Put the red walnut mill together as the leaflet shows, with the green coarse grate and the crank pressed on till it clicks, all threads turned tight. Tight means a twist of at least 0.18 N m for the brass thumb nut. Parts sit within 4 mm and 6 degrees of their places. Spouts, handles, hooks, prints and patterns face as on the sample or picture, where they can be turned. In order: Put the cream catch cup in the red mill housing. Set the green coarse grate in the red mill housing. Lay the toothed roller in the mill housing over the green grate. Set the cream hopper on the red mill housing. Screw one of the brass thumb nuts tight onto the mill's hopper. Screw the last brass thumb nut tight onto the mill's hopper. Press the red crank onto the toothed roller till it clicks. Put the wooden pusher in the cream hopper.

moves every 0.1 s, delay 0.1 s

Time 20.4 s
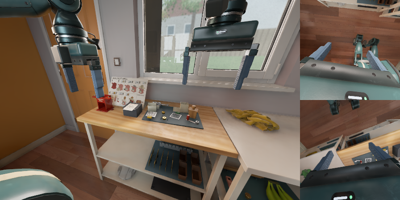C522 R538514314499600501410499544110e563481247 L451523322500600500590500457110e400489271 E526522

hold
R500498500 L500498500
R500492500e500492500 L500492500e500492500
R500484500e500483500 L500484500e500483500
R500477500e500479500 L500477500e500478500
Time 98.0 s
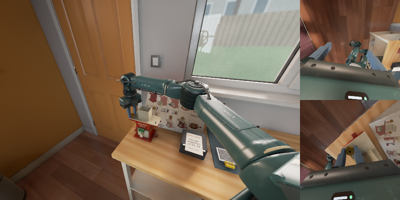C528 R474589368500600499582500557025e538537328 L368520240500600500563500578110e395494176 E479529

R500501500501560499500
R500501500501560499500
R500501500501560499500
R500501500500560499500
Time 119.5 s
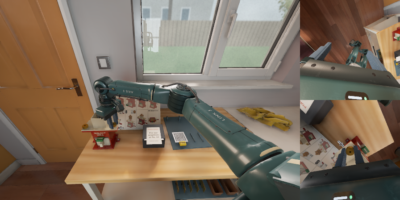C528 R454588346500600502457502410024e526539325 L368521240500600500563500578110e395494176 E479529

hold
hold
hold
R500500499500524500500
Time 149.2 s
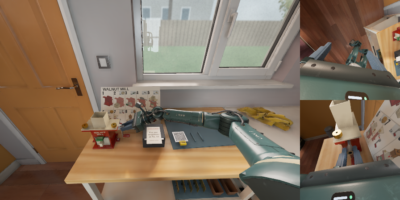C528 R461598353410543498497499600020e578565322 L368520240500600500563500578110e395494176 E479529

R506499500
R507499500
hold
R498500500
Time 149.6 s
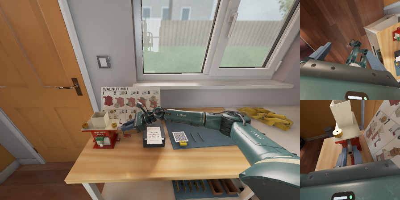C528 R462598353410543498497499600020e580565321 L368520240500600500563500578110e395494176 E479529

R494500500
hold
hold
hold
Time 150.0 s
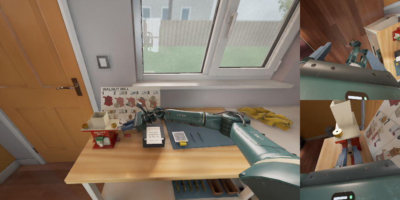C528 R462598353409542498497499600020e579565321 L368520240500600500563500578110e395494176 E479529

hold
R504500500
R509499501
R513499501
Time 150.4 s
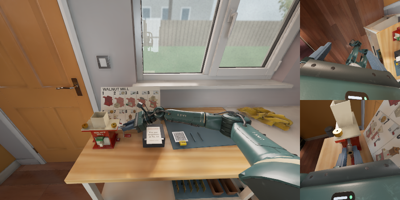C528 R463598353409542498497499600020e579565321 L368520240500600500563500578110e395494176 E479529

R515500501
R514500500
R510500500
R505500500
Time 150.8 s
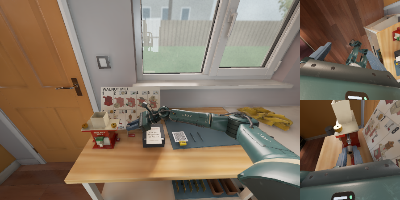C528 R469598354409542498497499600020e584565319 L368520240500600500563500578110e395494176 E479529

hold
hold
R495501500
R490501500499499499500
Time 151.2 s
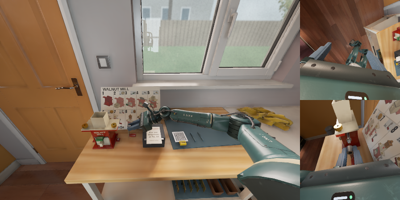C528 R470598354409542498497499600020e585565318 L368520240500600500563500578110e395494176 E479529

R487500500
R487500500
R489500499
R493500499
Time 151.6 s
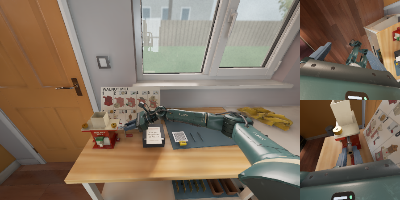C528 R465598354410543496496500600020e580565320 L368520240500600500563500578110e395494176 E479529

R496500500
hold
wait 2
R499500500
R497500500
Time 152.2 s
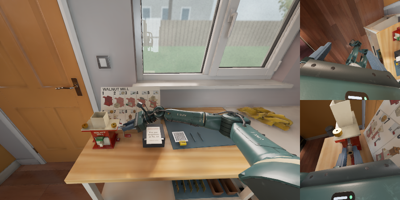C528 R463598353410543496496500600020e579565321 L368520240500600500563500578110e395494176 E479529

R495500500
R494500500
R494500499
R494500499
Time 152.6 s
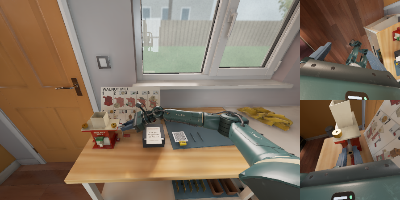C528 R461598354410543497496500600020e577565321 L368520240500600500563500578110e395494176 E479529

R492500499
R490500499
R488500499
R486500499
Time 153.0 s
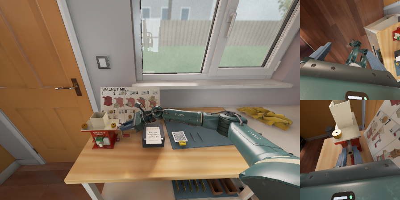C528 R460598354410543496496500600020e576565322 L368520240500600500563500578110e394494176 E479529

R484500499
R498501500
hold
hold
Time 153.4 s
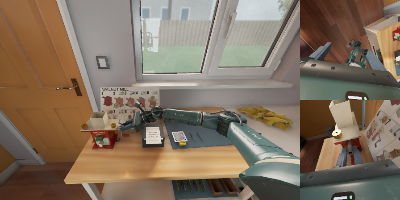C528 R460598354410543497496500600020e576565322 L368520240500600500563500578110e395494176 E479529

hold
hold
hold
R499500499
R500500499
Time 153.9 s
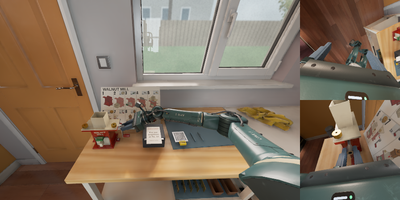C528 R461598354410543496496500600020e577565322 L368520240500600500563500578110e395494176 E479529

hold
hold
hold
R502500499
R504501499
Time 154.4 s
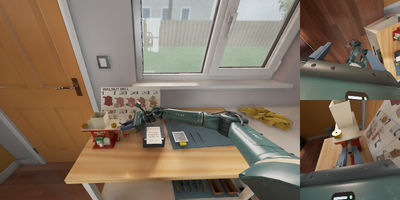C528 R461598354410543497496500600020e577565322 L368520240500600500563500578110e395494176 E479529

R505501500
R505501500
R500500500500500500500
hold
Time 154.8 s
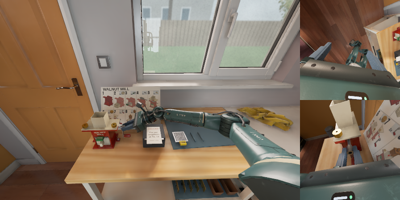C528 R462598353410543497497500600020e578565321 L368520240500600500563500578110e395494176 E479529

hold
hold
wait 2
R500500500500499500512
hold
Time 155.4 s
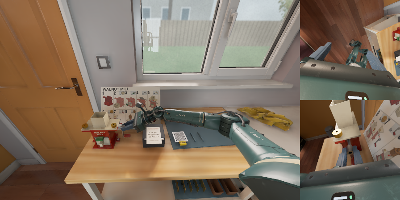C528 R462598353410543497497500600020e578565321 L368520240500600500563500578110e395494176 E479529

R500500500
R500500500500500501500
hold
R504498500
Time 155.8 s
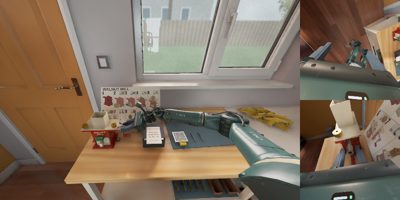C528 R462598353410543496496500600032e578566321 L368520240500600500563500578110e395494176 E479529

R511496501
R523492502499502498500
R536489504497504496500
R548487507496507493500
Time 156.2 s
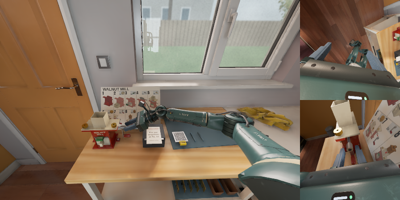C528 R467596354410543497497500600032e582564320 L368520240500600500563500578110e395494176 E479529

R557488509494510491500
R563490510494512490500
R565492511494513490512
R565494512493513490500
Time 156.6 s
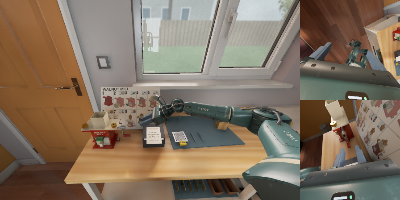C528 R487591357415552505509507599032e599554312 L368520240500600500563500578110e395494176 E479529

R566495512493514490500
R566496512495515490500
R566497511495515491500
R566497512495515492500
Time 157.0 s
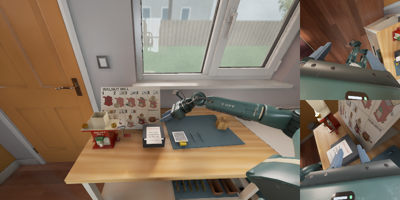C528 R520589362427566517534513593044e612548299 L368520240500600500563500578110e395494176 E479529

R566498512495515492500
R568498512496516491500
R567499511497516492500
R567499512497516492500
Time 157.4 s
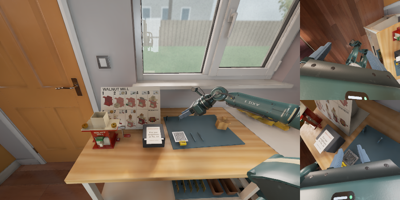C528 R549587367441576528556514581044e620544287 L368520240500600500563500578110e395494176 E479529

R566499512497517493500
R567500511498517493500
R568500511499517493500
R568500511499517493500e503501491
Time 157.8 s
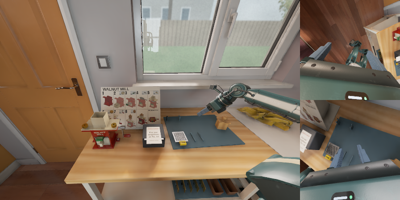C528 R579587372458583537576510564044e624542279 L368520240500600500563500578110e395494176 E479529

R566500511500517494500e503502495
R562499511500516495500e502501497
R553499508500514495500e501499499
R537501506501510496500
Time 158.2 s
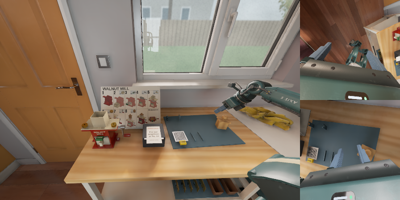C528 R607586376475586545590504543044e624541276 L368519240500600500563500578110e395493176 E479529

R523501504501506498500
R511501502500503499500
hold
hold
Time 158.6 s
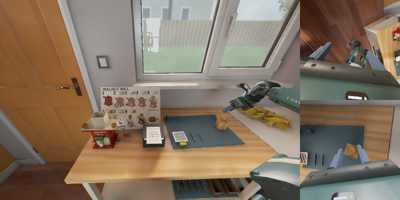C528 R619587378483586547594500533044e624542277 L368520240500600500563500578110e395494176 E479529

hold
hold
R500504500
R500510500
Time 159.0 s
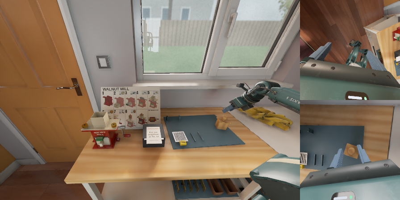C528 R619587378483586548594500533044e624542277 L368520240500600500563500578110e395494176 E479529

R500519500
R499526500500501500500
R499525500
R500520500
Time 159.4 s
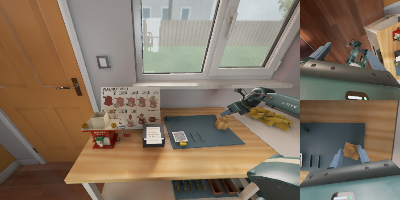C528 R619594378484586548595500532044e624542277 L368520240500600500563500578110e395494176 E479529

R500513500
R500508500
hold
hold
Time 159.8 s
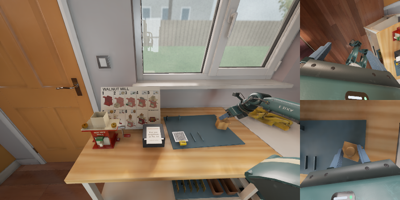C528 R619601378484586548595500532044e624542277 L368520240500600500563500578110e395494176 E479529

R500500500500500500478
hold
hold
hold
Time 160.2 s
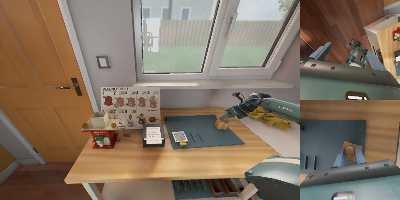C528 R619601378484586548595500532029e624542277 L368520240500600500563500578110e395494176 E479529

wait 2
R500496500500500500494
R498491499
R491485498
R481481497500499500500
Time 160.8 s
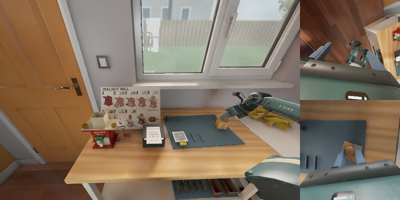C528 R618599378484586548595500532027e624542277 L368520240500600500563500578110e395494176 E479529

R467479495
R455480492500498500500
R447481490
R443482490500498500500
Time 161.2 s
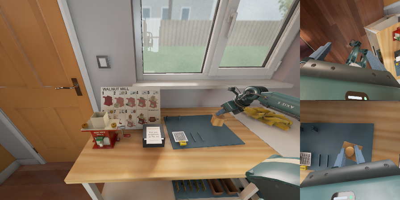C528 R605591375483587547594500534027e625541275 L368520240500600500563500578110e395494176 E479529

R441482490500498500500
R441482490500498501500
R441482489500498501500
R440482489500497501500
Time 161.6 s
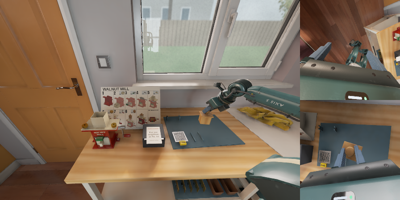C528 R583584372483587547593499536027e624541279 L368520240500600500563500578110e395494176 E479529

R440482490
R440482490500498500500e483501533 Le500500499
R442482490500498500500e479498535
R442481490500498501500e475496535
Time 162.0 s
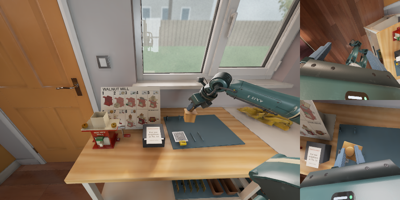C528 R557576367481587546592500539027e618543291 L368520240500600500563500578110e395494176 E479529

R440484489500498501500
R441483490500498500500
R440483490500497500500
R441483490500497501500
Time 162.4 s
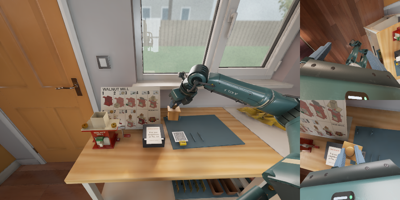C528 R528568362480587545591499542027e605541308 L368520240500600500563500578110e395494176 E479529

R440483489500498501500
R440483489500498500500e449486528
R441484490500498500500e447485523
R441484489500498501500e447486518
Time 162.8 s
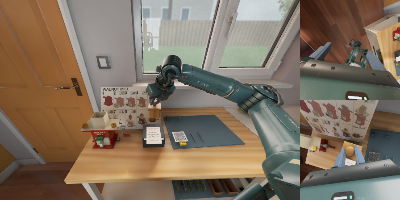C528 R502561358478587545589499545027e584537322 L368520240500600500563500578110e395494176 E479529

R440485489500497501500e445484513
R439485489e442486509
R440487489500498500500e442487504
R441488489500498500500
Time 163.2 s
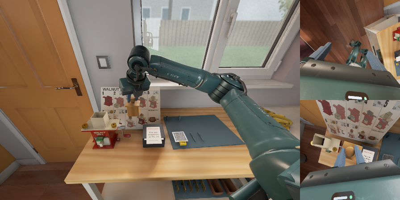C528 R479555354477587544588500547027e559531328 L368520240500600500563500578110e395494176 E479529

R440490490501497501500
R440493490
R446498491500498501500
R456501492500498500500
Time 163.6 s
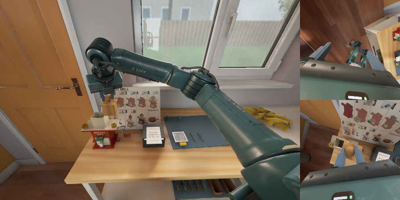C528 R453550349475587543587500550027e534526326 L368520240500600500563500578110e395494176 E479529

R470502495
R482503497501499501500
R492502499
hold
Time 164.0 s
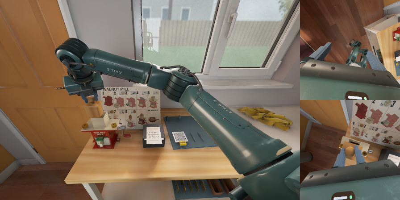C528 R435551346475587543586499552027e521525321 L368520240500600500563500578110e395494176 E479529

hold
hold
R501502506
R501503511
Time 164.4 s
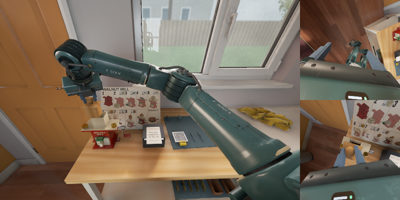C528 R434551346474586543585500552027e521525321 L368520240500600500563500578110e395494176 E479529

R502506515499501500500
R502507516
R501508511500501500500
R500508503
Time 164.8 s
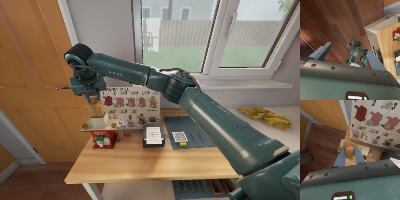C528 R435554353474587542586500551027e521527322 L368520240500600500563500578110e395494176 E479529

R500506500
R500504500
hold
hold
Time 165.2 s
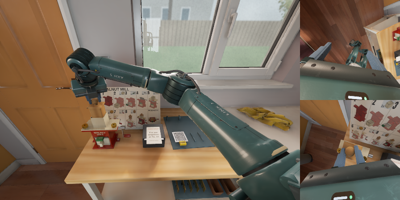C528 R435556353475587543586500551027e521528322 L368520240500600500563500578110e395494176 E479529

hold
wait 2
R500505499
R500512499
R500520499
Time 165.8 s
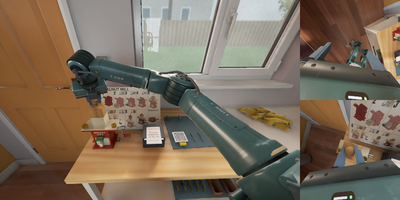C528 R435557353475587543586500551027e522529322 L368520240500600500563500578110e395494176 E479529

R500525499
R500523500
R500516499
R501510499
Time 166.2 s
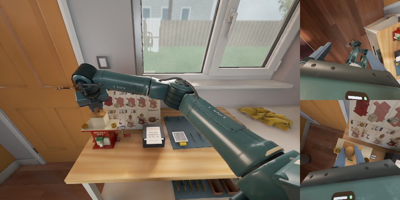C528 R435568353475587543586500551027e523534324 L368520240500600500563500578110e395494176 E479529

R500506499
R500503499
hold
hold
R500500500
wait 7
R500500500500500500514
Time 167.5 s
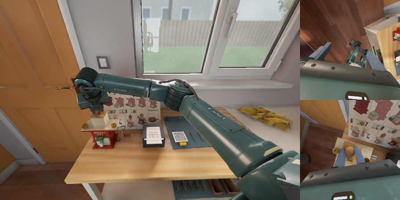C528 R435570353475587543586500551027e523535324 L368520240500600500563500578110e395494176 E479529

hold
hold
hold
R500499500
R500496499
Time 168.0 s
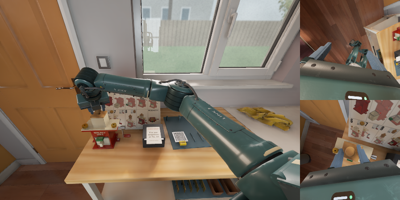C528 R435570353475587543586500551041e523535324 L368520240500600500563500578110e395494176 E479529

R501491498
R505483494
R512477490
R520472483
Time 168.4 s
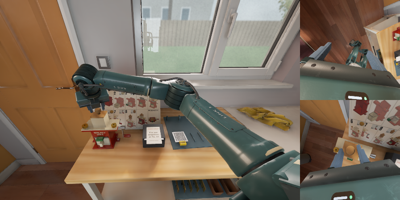C528 R436566352475587543586500551041e524533324 L368520240500600500563500578110e395494176 E479529

R525470477
R526474476
R523480479
R517487485
